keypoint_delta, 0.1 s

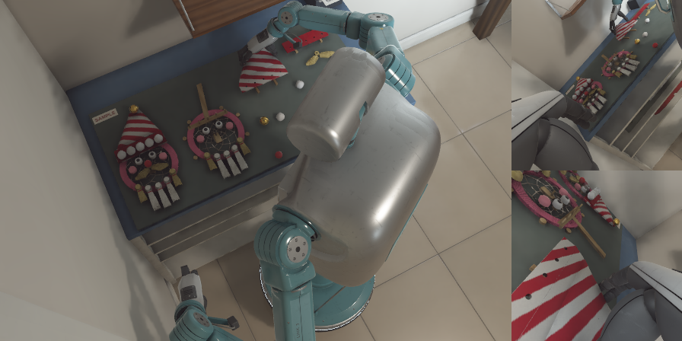R -23 1487 1053, -4 99 10, -96 -2 -28, 96, tips 16 -13 122, 21 108 123, 4 99 125. L -168 1272 214, 0 100 0, 29 0 -96, 96, tips 15 12 123, 21 -106 124, 4 -106 125. Base. Camera 1553, -2 92 39, 100 2 0

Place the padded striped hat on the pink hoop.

R497499498490500496509500502t500505501i500493502m500495500 L500500500
